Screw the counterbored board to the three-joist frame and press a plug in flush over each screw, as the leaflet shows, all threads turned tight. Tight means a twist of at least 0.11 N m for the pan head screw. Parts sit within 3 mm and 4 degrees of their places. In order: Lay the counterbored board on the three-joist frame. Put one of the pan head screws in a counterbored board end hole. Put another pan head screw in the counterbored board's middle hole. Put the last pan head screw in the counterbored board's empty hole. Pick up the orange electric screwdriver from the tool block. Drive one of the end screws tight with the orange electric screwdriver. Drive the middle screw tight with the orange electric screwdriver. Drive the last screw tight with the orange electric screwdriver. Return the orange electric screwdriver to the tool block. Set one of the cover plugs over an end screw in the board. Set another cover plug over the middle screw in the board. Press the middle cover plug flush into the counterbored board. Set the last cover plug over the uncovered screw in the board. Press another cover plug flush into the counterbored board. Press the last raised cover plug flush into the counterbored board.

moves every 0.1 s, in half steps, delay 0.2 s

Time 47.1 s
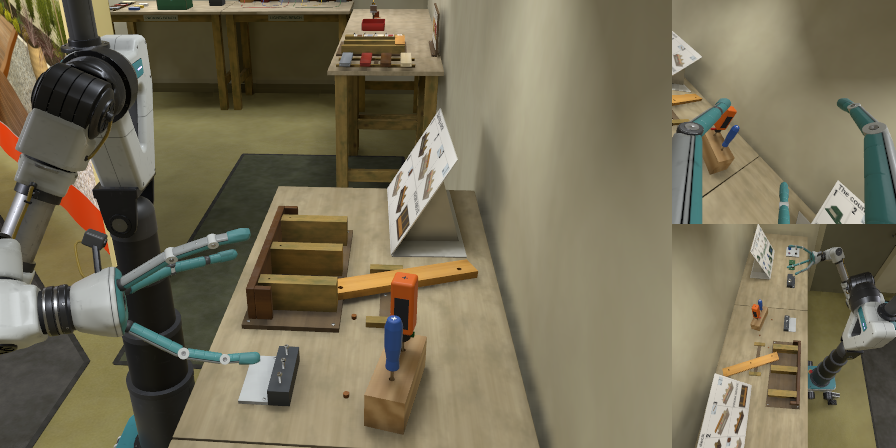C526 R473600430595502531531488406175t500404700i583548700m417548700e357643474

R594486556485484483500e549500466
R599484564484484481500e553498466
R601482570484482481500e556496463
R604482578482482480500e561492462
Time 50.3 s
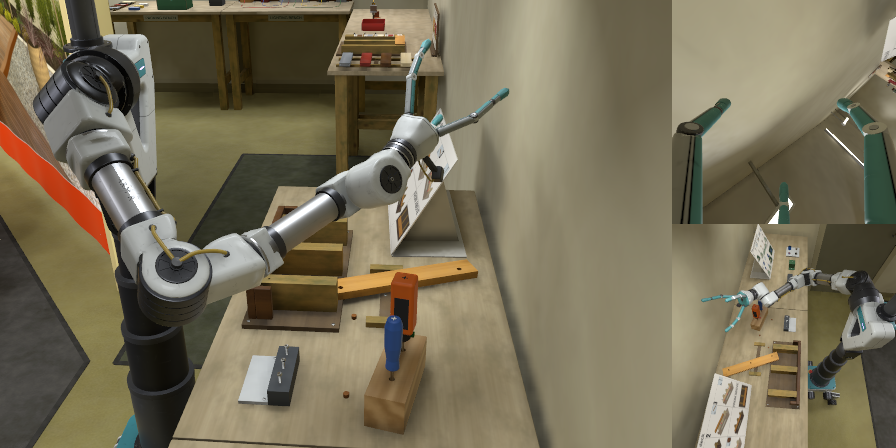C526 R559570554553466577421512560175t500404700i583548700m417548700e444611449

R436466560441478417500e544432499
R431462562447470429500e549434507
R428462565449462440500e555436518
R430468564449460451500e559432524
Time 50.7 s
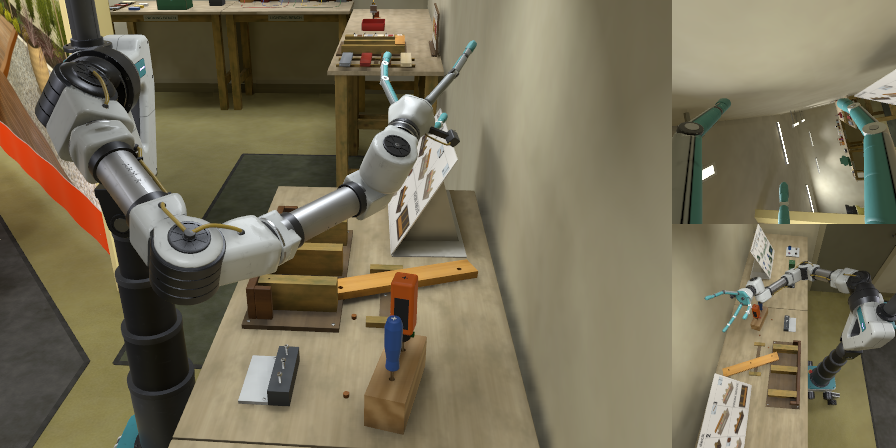C526 R549566563533475591439569540175t500404700i583548700m417548700e450601448

R434480560445458460500e561430531
R437496554440460467500e559428535
R442514547433464473500e558424539
R447536539426468474500e553420539
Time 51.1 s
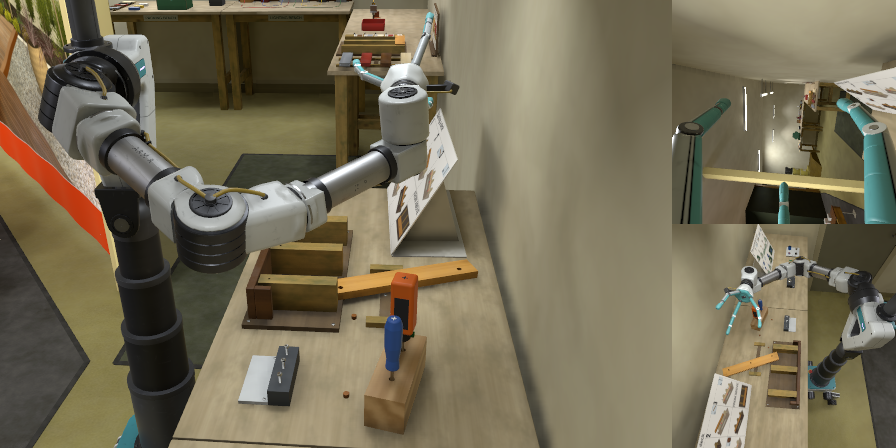C526 R536562574507498600457590505175t500404700i583548700m417548700e459590451

R454554529423470473500e549414539
R462568514421472472500e542414539
R466576499422472470500e535412536
R472578484424472469500e529414534
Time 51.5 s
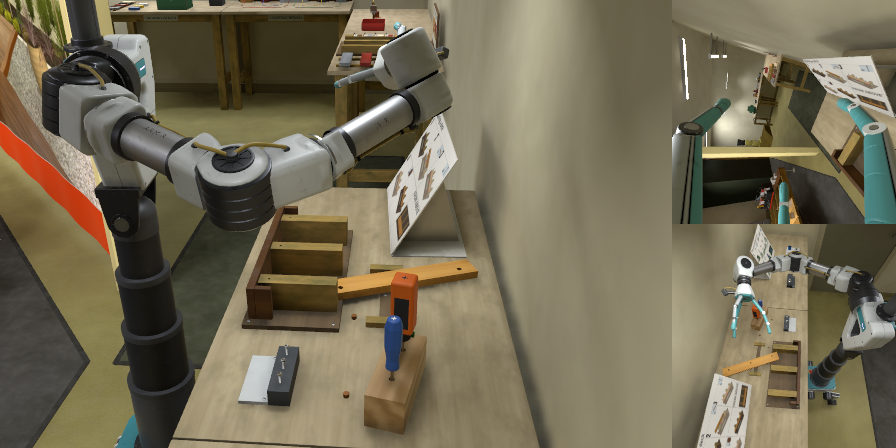C526 R526571580491537592474589462175t500404700i583548700m417548700e469577457

R475576470428470470500e522420531
R483570458432470472500e516422528
R486564449435470475500e513430527
R491554444440472478500e509432525
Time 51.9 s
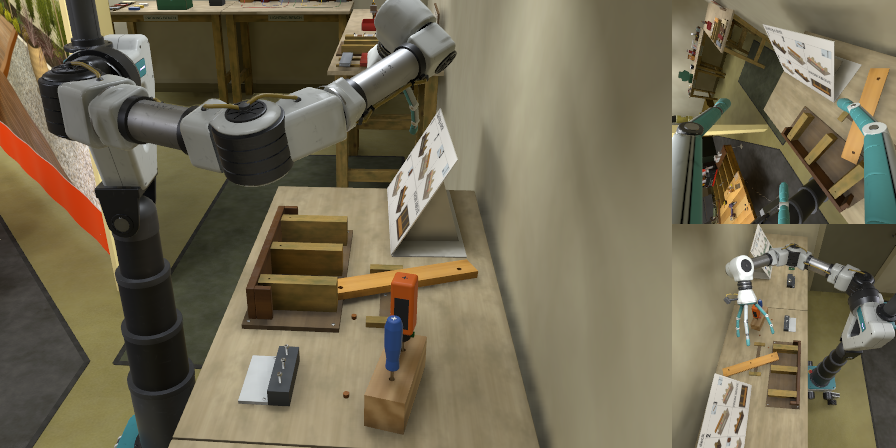C526 R522587575488573567496567426175t500404700i583548700m417548700e474563463

R493544439443476481500e504436521
R497534438449478483500e501442518
R499524439452480485500e498448514
R502518442458484487500e500458515
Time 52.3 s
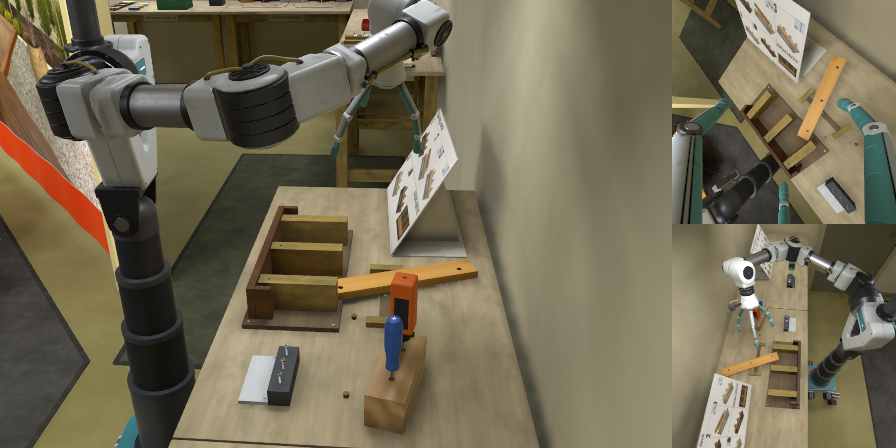C526 R521598563490592537516538409175t500404700i583548700m417548700e476552468

R502510447463486489500e499464513
R504506454469488492500e498468510
R503502460473490493500e497472507
R502500468478494495500e499478508
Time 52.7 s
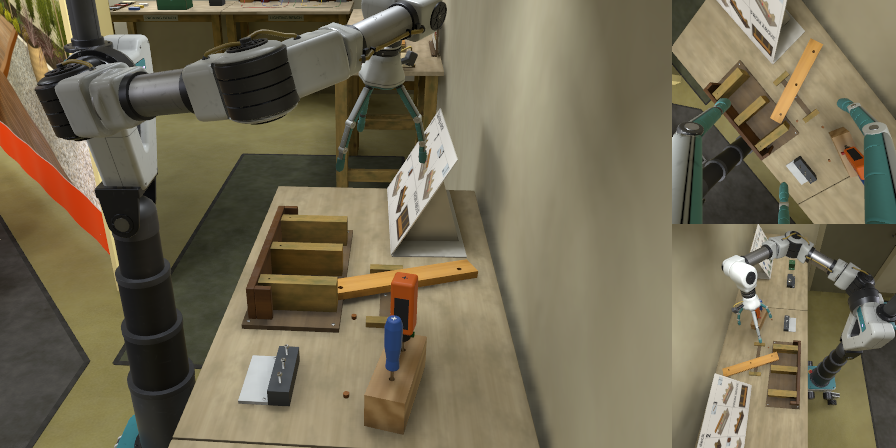C526 R522601552494599514527515405175t500404700i583548700m417548700e476544470

R500498478484496496500e497484503
R498498488490498498500
R498498495
hold
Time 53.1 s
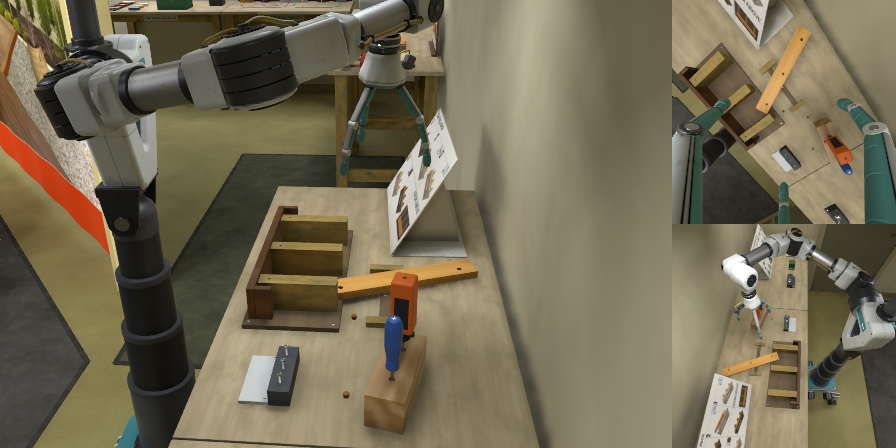C526 R522602546496600502530503405175t500404700i583548700m417548700e475540472

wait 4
R496496505
R495496507
hold
R495496507
hold
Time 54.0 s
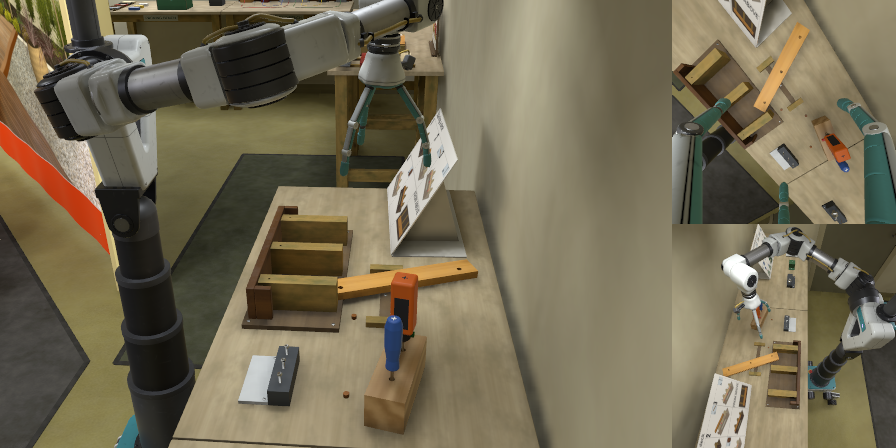C526 R522602545496600501531502405175t500404700i583548700m417548700e475539472

hold
hold
R500496506t500504500i497498500m503498500
R504498510t500509500i492495500m508495500
R511516522t500512500i490494500m510494500
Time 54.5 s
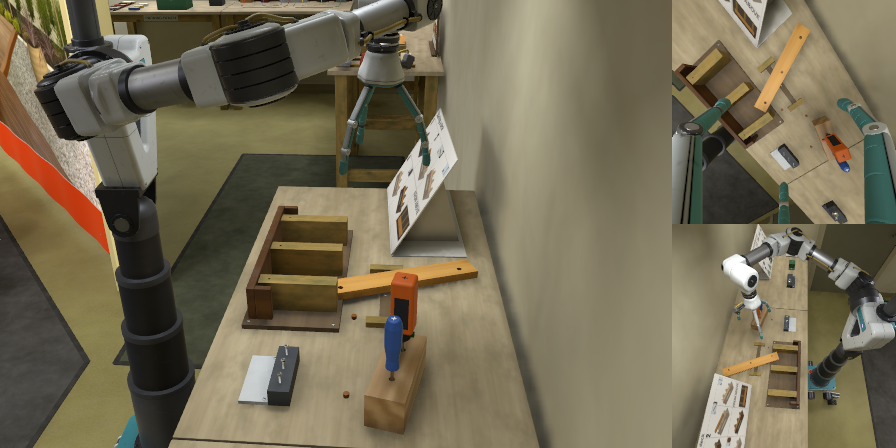C526 R522601546496600501531502405175t500404700i583548700m417548700e475539472

R516544530t500511500i490495500m510495500
R523580540t500511500i490495500m510495500
R529606546t500511500i491495500m509495500
R531622550t500511500i491494500m509494500
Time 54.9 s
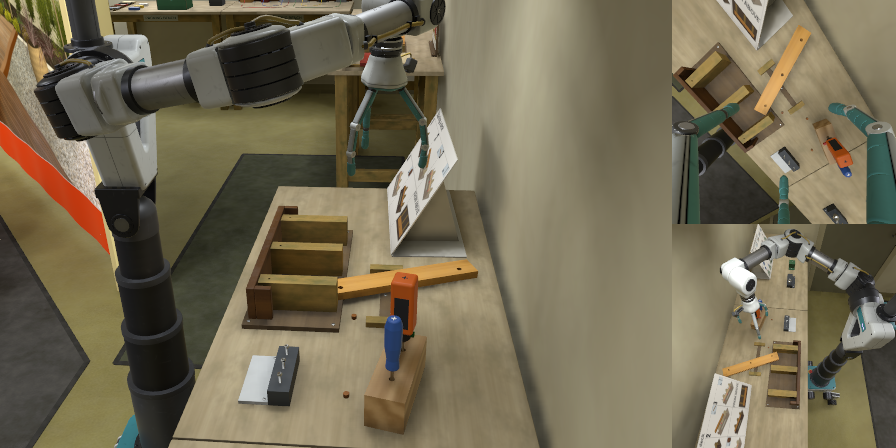C526 R524605549496600501531502405149t500419700i570541700m430541700e477540475

R529630551t500511500i491494500m509494500
R527632550t500511500i490494500m510494500
R528634548t500511500i490495500m510495500
R526634547t500504500i495497500m505497500
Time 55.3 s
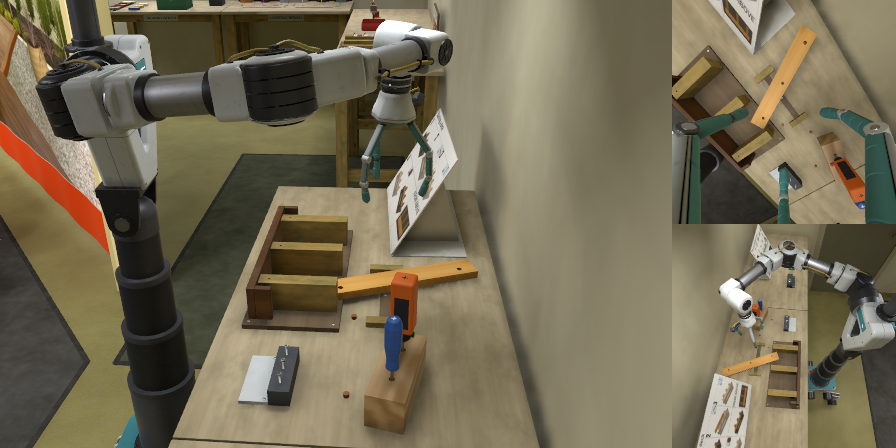C526 R530625556496600501531502405119t500435700i558533700m442533700e482549482

R526634547t500518498i477487498m523487498e520570556
R525634545t500503500i497498500m503498500e516568556
R523634544t500498500
R522634541
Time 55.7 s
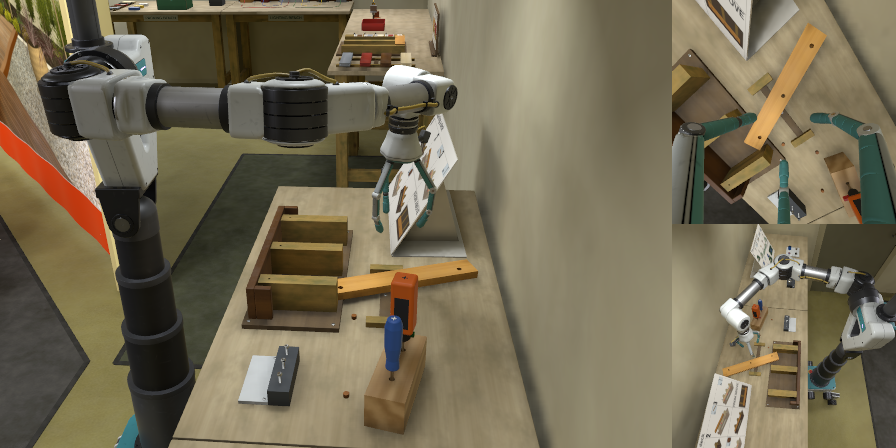C526 R534648564496600500531502405080t500452699i539523699m461523699e486561491

R519630538
R514612529
R509588521
R504552512
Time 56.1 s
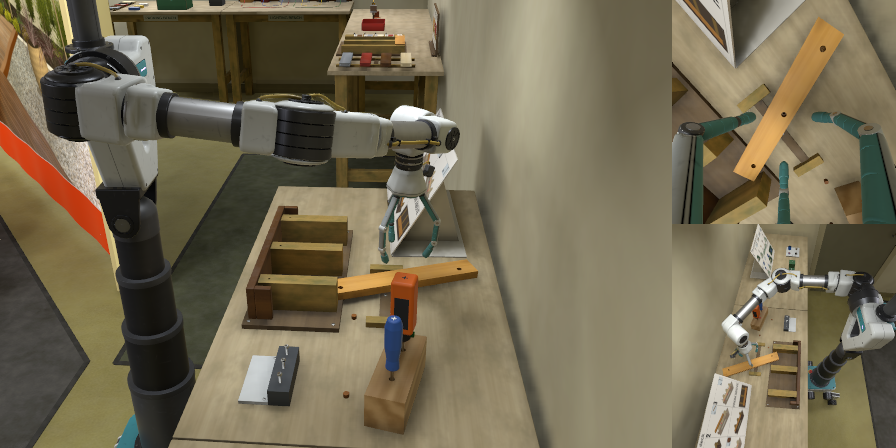C526 R538670570495600500531502405097t500445699i547527700m453527700e488573501

hold
hold
R497500501
hold
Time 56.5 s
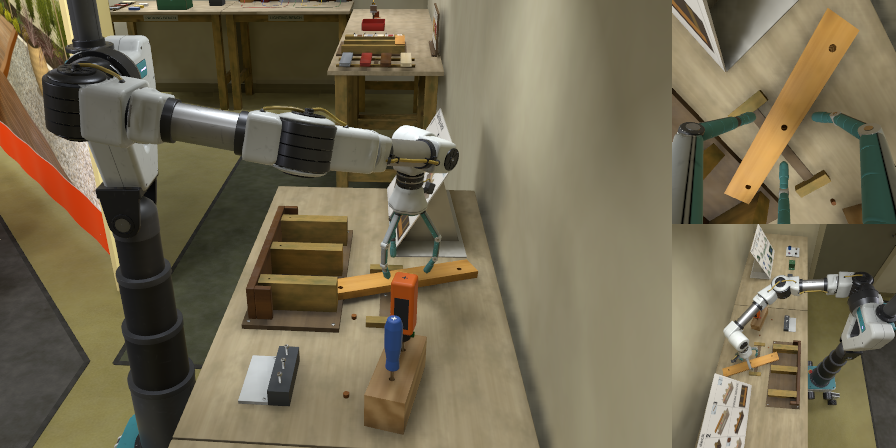C526 R540679572496600501531502405097t500445699i547527700m453527700e488580506

hold
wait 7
R491510496498498499500
R485522489
R481532488
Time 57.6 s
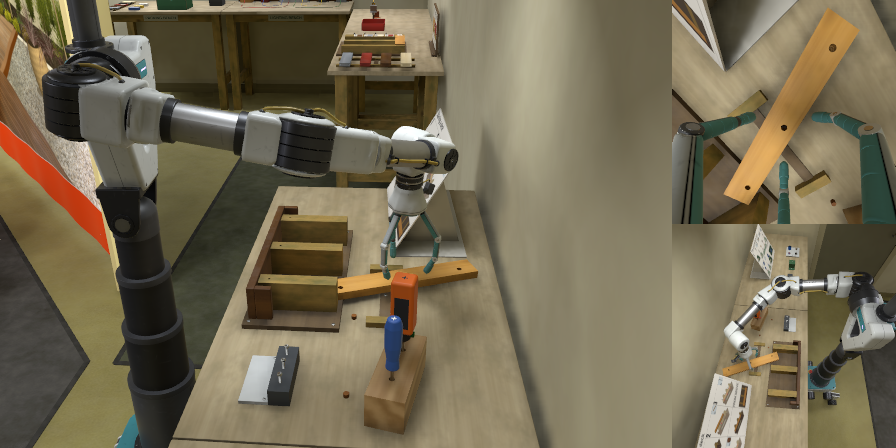C526 R540679572496600501531502405097t500445699i547527700m453527700e488580505

R487532490
R491532496
R494530500
R496522500
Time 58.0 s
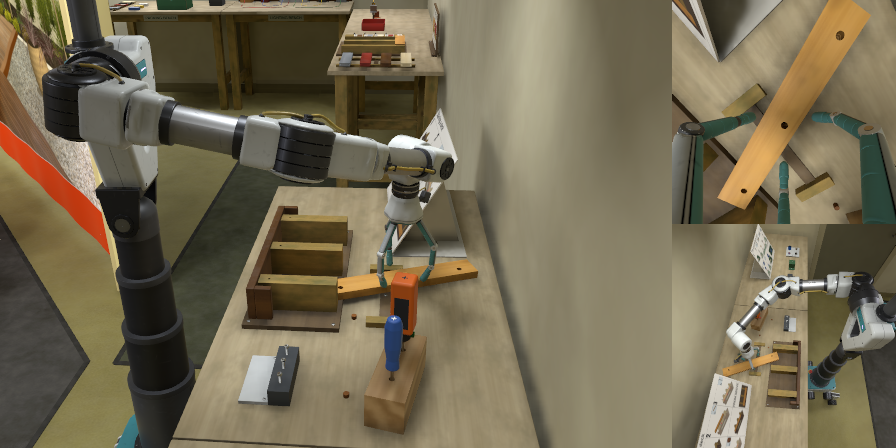C526 R537684570497600500531501405097t500445699i547527700m453527700e488582504

R497510501
hold
Rt500503500i498499500m502499500
Rt500509500i493496500m507496500
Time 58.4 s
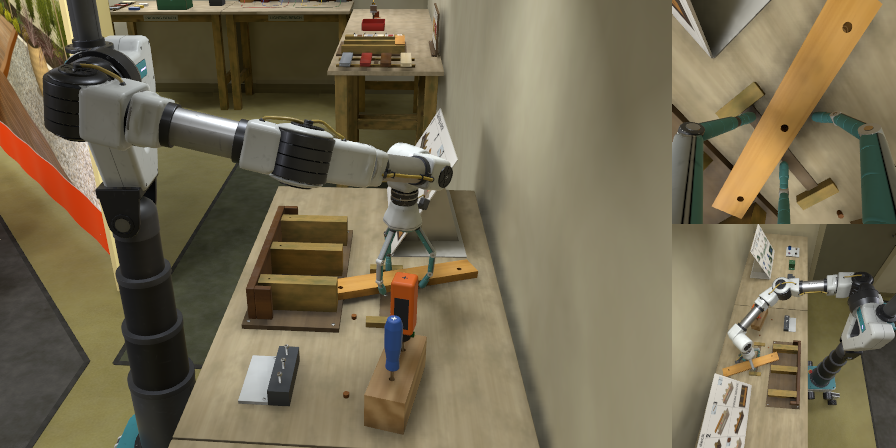C526 R537688570497600500531501405097t500445699i547527700m453527700e487584504

Rt500512500i490494500m510494500
Rt500512500i490494500m510494500
Rt500499500i490494500m510494500
Ri490494500m500500499
Rt500505499i498497499m502498499
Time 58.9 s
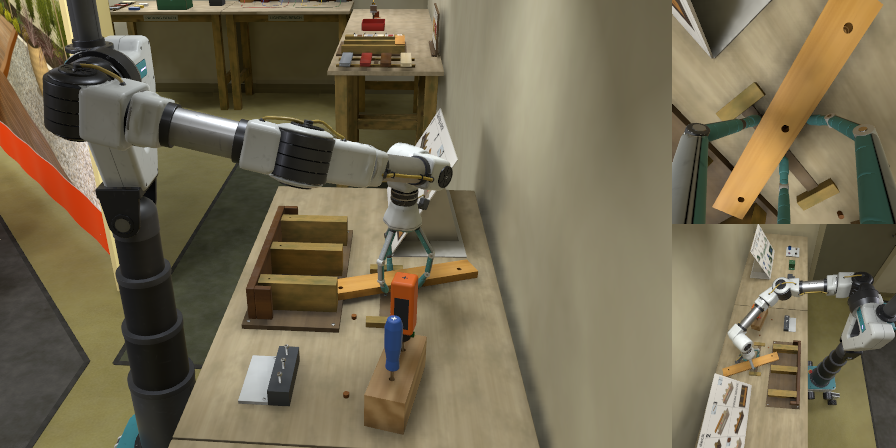C526 R537688570497600500531501405077t500455700i538523700m462522700e487584504

Rt500515498i495495498m508494498
Rt500519497i484489495m519488496
Rt500519498i481486495m520487496
Rt500519498i484486496m513487497
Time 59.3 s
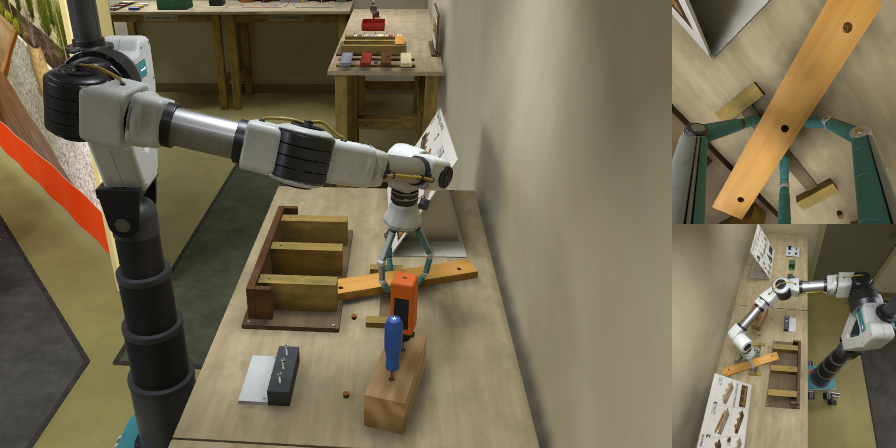C526 R537688570496600500531501405071t500454699i533521699m466521699e487584504

Ri492486497m506487497
Rt500519497i495486498m504486498
hold
Ri496484498m504485498
hold
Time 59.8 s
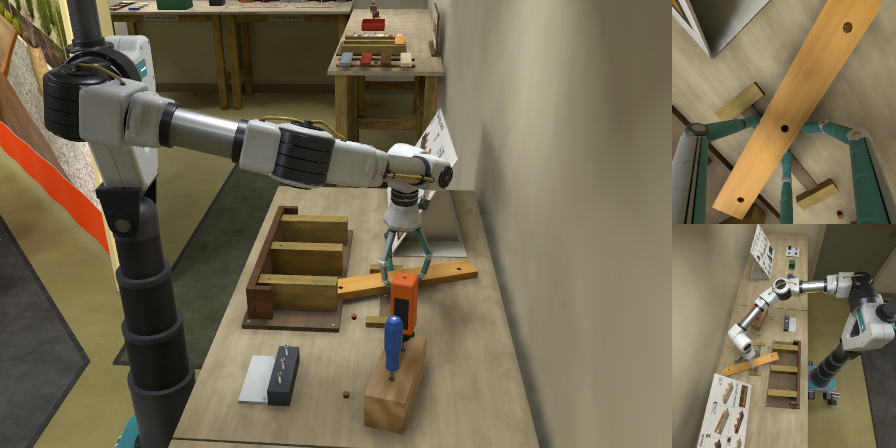C526 R537688570497600500531501405060t500455699i524520698m475520698e487584504

Ri496484498m503485498
R498486504498502499500
R498466506498508499500i497484498m502485498
R497434507498516499500
R495400507500524500500i498484497m500485498
R491372505500532500500
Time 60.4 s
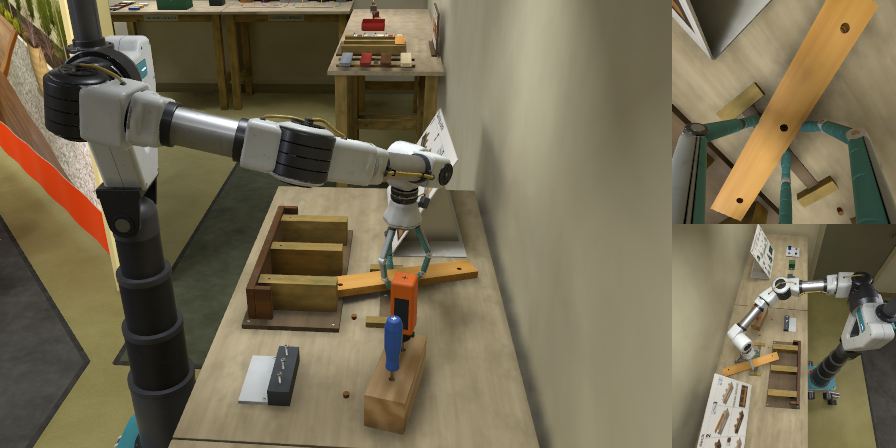C526 R537686570497600499529500404060t500453699i525519699m475518698e487584504

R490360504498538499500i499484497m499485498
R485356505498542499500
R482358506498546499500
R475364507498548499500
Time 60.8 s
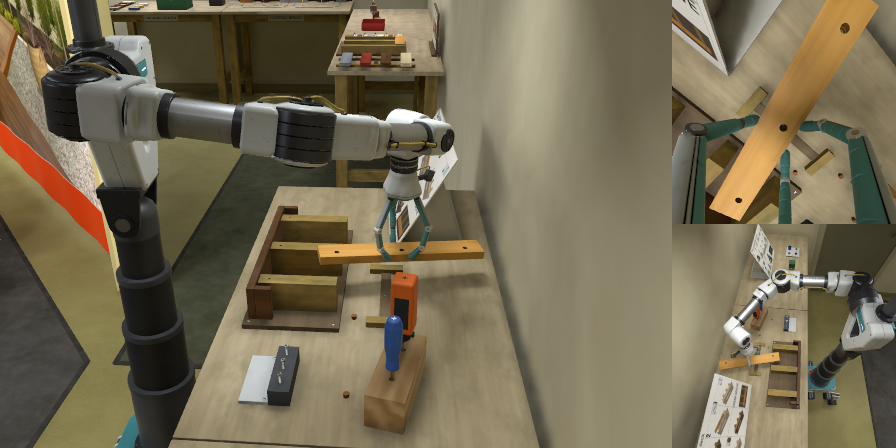C526 R536667571497600499512500401060t500452699i525518698m474517698e488574501

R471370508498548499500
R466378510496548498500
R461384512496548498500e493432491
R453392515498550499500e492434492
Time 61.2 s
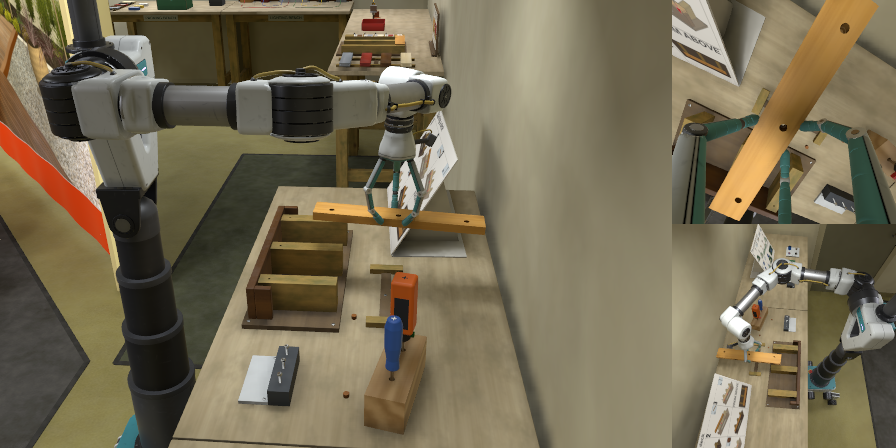C526 R533645571497600499485499401060t500452699i525517698m474517698e488562497

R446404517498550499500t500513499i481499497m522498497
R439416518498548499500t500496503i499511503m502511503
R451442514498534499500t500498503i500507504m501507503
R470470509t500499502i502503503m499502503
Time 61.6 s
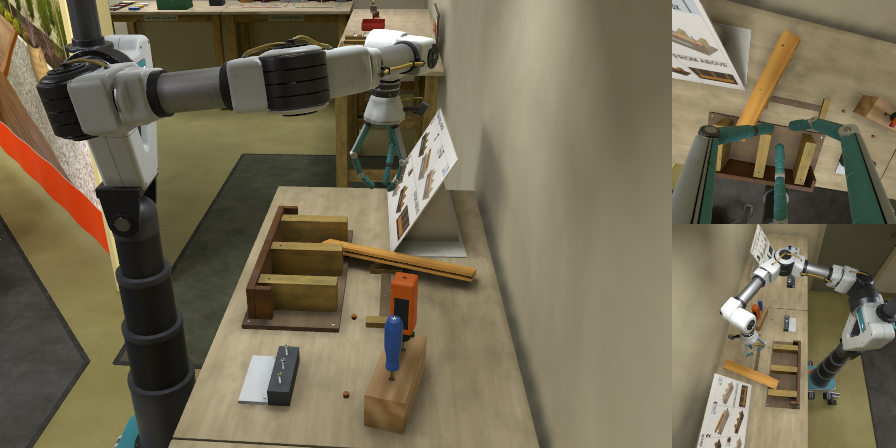C526 R526628574498600499458498409022t500479696i514505695m485505695e487550496

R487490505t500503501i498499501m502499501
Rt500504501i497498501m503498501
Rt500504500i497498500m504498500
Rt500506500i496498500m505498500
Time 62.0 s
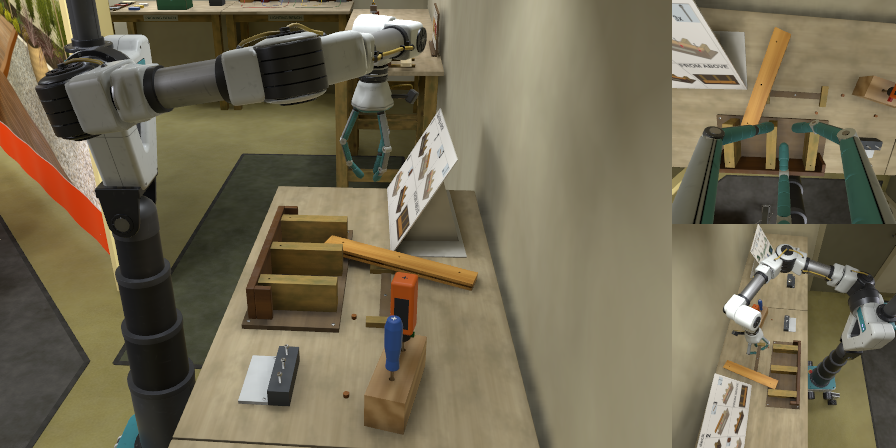C526 R521623575498600498448498415030t500476700i518510699m482510699e486546495

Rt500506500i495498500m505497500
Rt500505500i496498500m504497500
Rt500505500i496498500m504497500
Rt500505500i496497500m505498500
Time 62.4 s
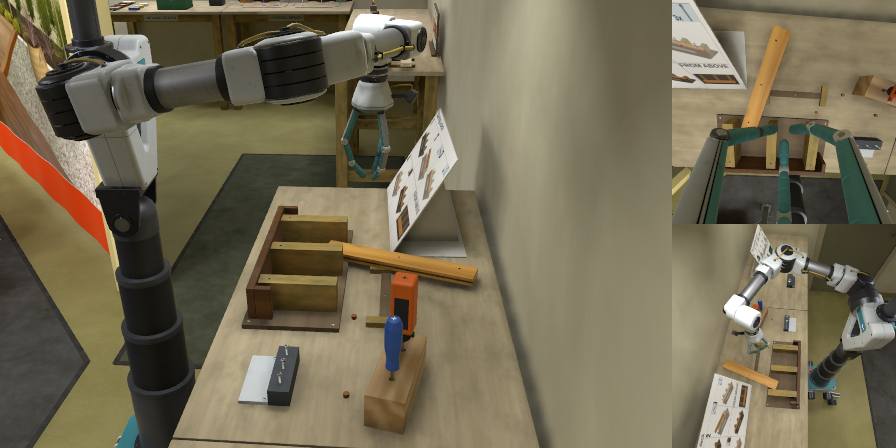C526 R521622575498600498448498415017t500484700i512507699m488507700e486546495

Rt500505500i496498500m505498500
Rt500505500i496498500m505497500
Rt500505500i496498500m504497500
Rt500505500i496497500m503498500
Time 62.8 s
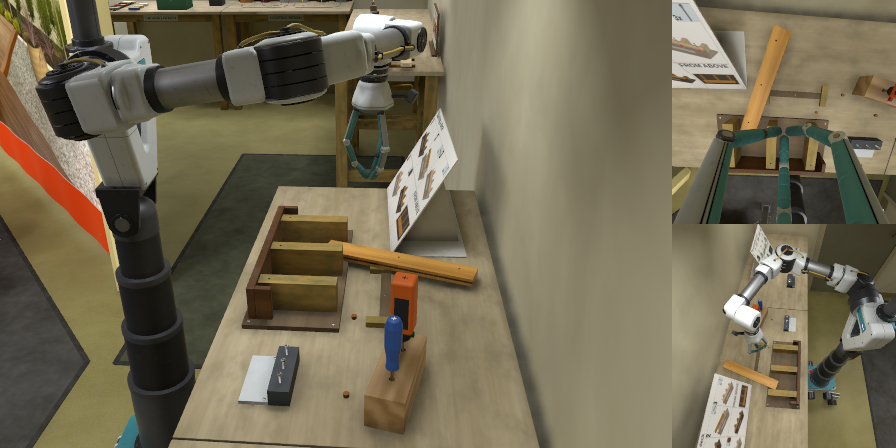C526 R521623575498600498448498415004t500490700i507504699m494504700e486546495

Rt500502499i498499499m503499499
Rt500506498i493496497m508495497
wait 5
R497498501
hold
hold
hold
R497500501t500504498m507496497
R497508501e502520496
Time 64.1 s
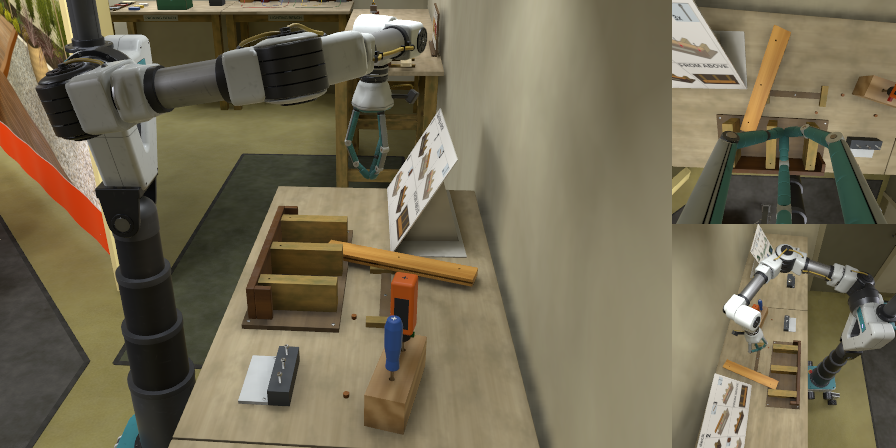C526 R521623575498600498448498415000t500494700i505503700m496503700e486546495

R497522501e502538496
R498536504i494497498e503558497
R498552504e503572497
R498564504e505580498
R497570503e505582498
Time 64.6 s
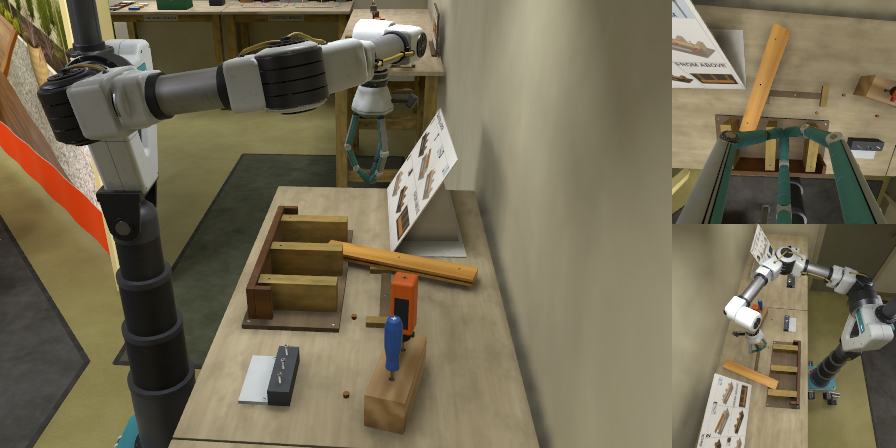C526 R521626575498600498448498415000t500494699i505503700m496503700e486550495

R497564501e504578495
R497562501e504576495
R499558502m507497497e505572498
R498556504e505570498
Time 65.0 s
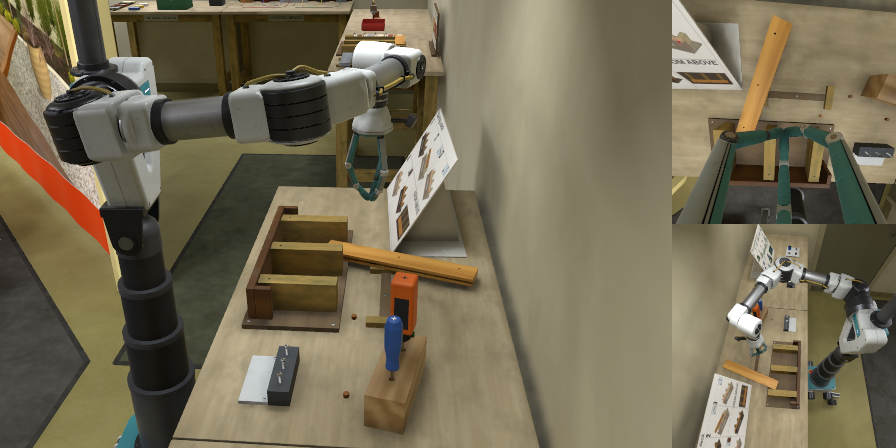C526 R521637575498600498448498415000t500494699i505503700m496503700e487563494

R498554504e505570498
R497556503e506572496
R497550501e508564497
R497552501e508564497
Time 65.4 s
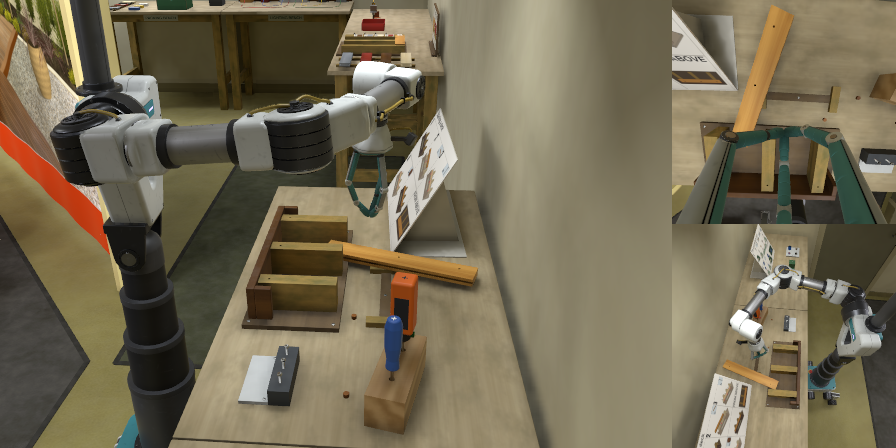C526 R521647575498600498448498415000t500494699i505503700m496503700e488575494

R497554501i495497498e510568497
R498554504e510572496
R499548502m506496498e510570496
R497534501e510558497
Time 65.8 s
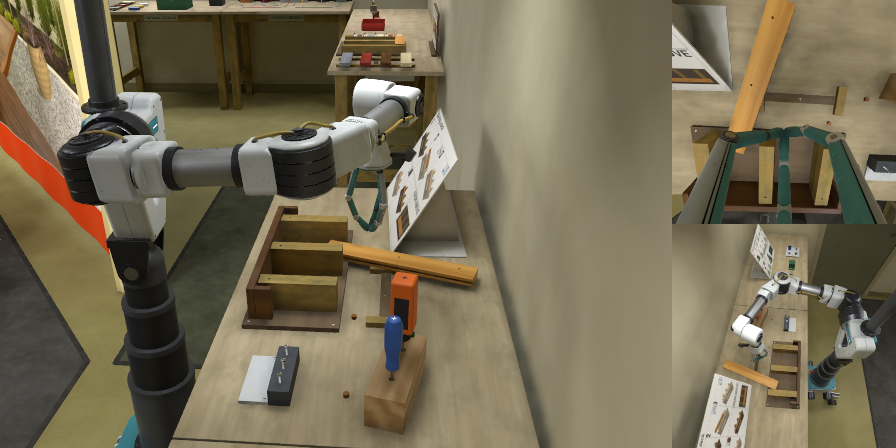C526 R521656575498600498448498415000t500494699i506503700m496503700e489585494

Re506540496
R497504503m506497497
hold
hold
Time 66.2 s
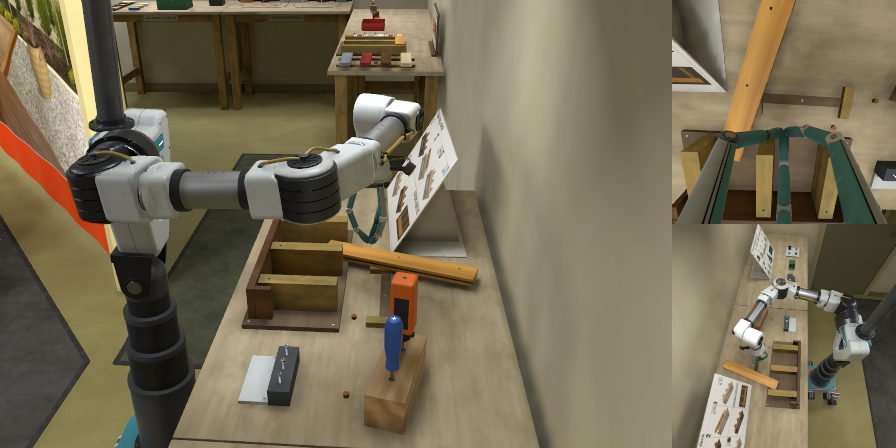C526 R521662574498600498448498415000t500494699i506503700m496503700e490595493

hold
R500498504t500503499
R502496505t500494501i503502500m497502500
R505496509500498500500t500472502i523513502m476514502
R510498513t500461501i539523500m459524500
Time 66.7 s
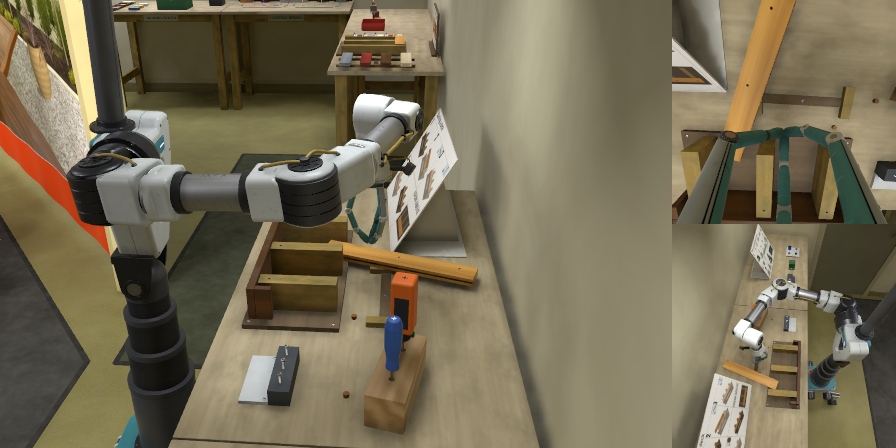C526 R521662575498600498448498415000t500494699i506503700m496503700e491596493

R517504518501496498500t500461499i536521499m463521499
R521510522501496498500t500478498
R528516527501492498500t500491499i507504499
R533522531501490498500
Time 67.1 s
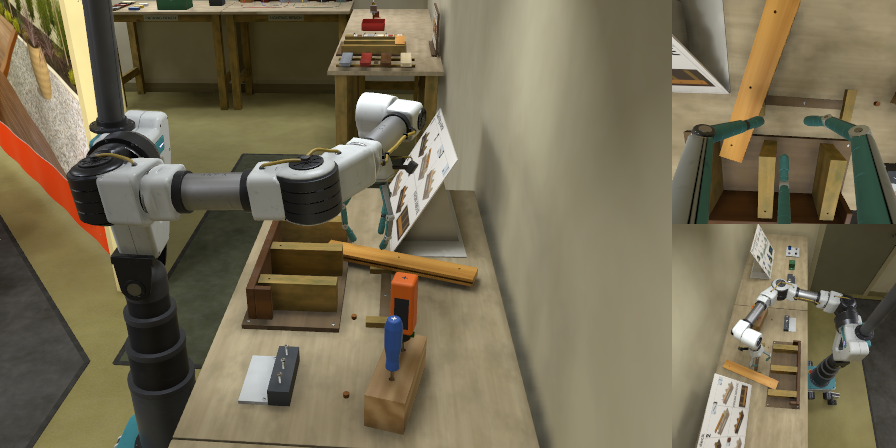C526 R523662576498600499449498414083t500453701i541524700m458524701e491596495

R538528535501488498500t500501500m500499500
R539534536501488498500m500499500
R538534535501488498500
R535534532501488498500
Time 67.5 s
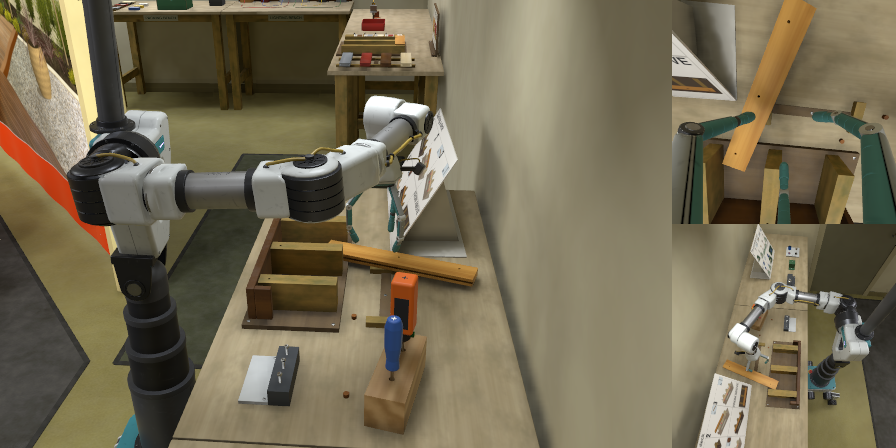C526 R528666581499600499453498412099t500444699i548528699m452528700e492597501

R528530527501490498500m501500500
R521528522
R515524517501496498500
R508520512501496498500
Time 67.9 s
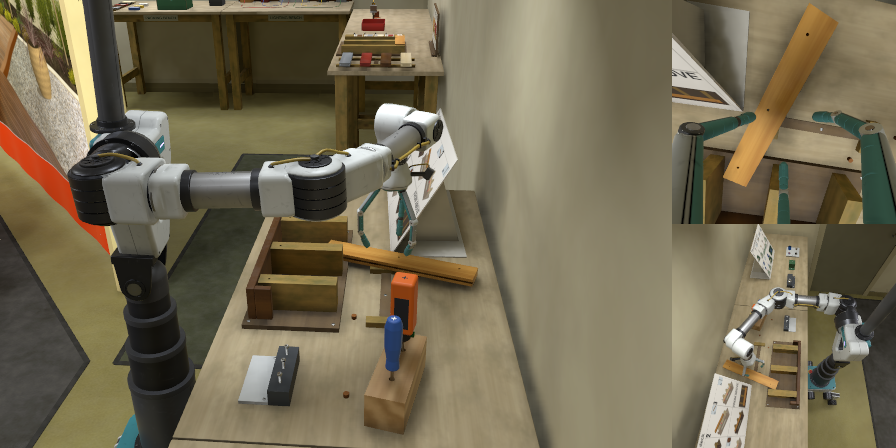C526 R534671586499600499459499409098t500445699i548528699m452527700e493601508

hold
hold
R499500502
hold
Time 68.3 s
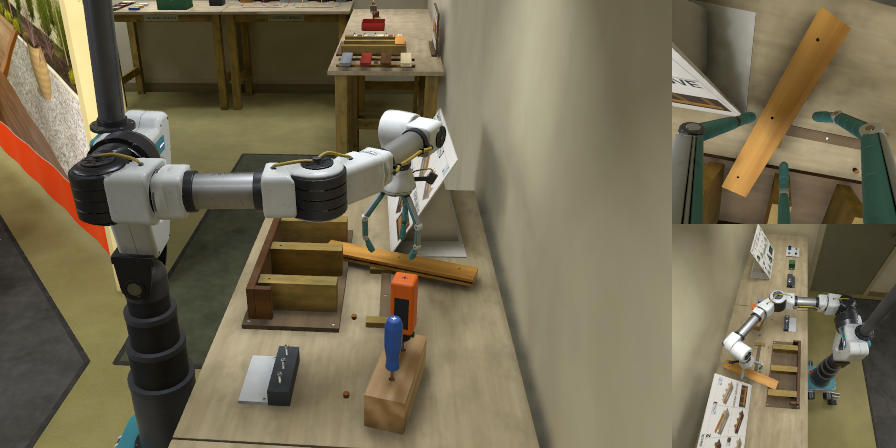C526 R536675588500600500461499408098t500445699i548528699m452527700e494602510

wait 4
R498516504
R498534504
R500544504
R500544504
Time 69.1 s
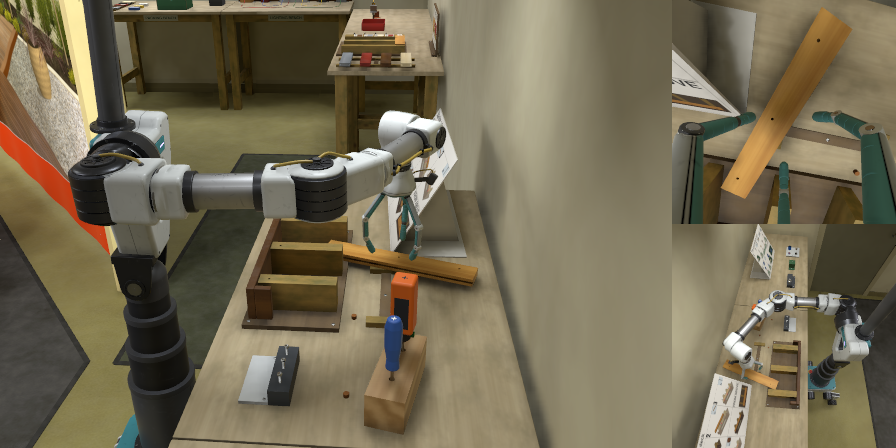C526 R537676588500600500461500408098t500445699i548528699m452527700e494603510

R500538504
R498534504
R497524503
hold
